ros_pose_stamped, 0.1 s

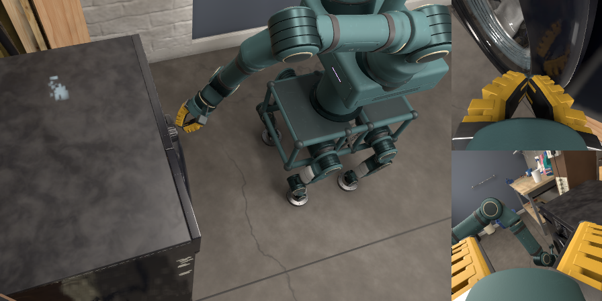R 493 -201 1140, 28 96 -7, 92 -29 -25, 87. L 614 40 638, 60 5 -80, 63 -64 44, 0. Camera 794 691 1714, -22 -43 -87, -95 31 8
right_pose: {position: {x: 0.4930, y: -0.2009, z: 1.1400}, orientation: {x: -0.637, y: -0.360, z: -0.490, w: 0.475}}
right_gripper: {position: 0.0870}
left_pose: {position: {x: 0.6144, y: 0.0396, z: 0.6376}, orientation: {x: 0.854, y: 0.411, z: 0.298, w: 0.115}}
left_gripper: {position: 0.0000}

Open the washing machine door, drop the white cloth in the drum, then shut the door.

right_pose: {position: {x: 0.4927, y: -0.2010, z: 1.1402}, orientation: {x: -0.637, y: -0.360, z: -0.490, w: 0.475}}
left_pose: {position: {x: 0.6196, y: 0.0385, z: 0.6382}, orientation: {x: 0.854, y: 0.410, z: 0.301, w: 0.112}}
